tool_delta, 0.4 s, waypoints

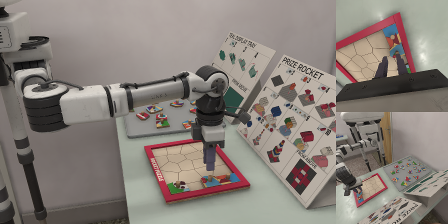R 97 462 710, 1 100 0, 11 0 -99, 24. Base. Camera 526, -1 41 91, 100 2 0

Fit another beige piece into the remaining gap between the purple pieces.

R490348491500500470500 B500500500
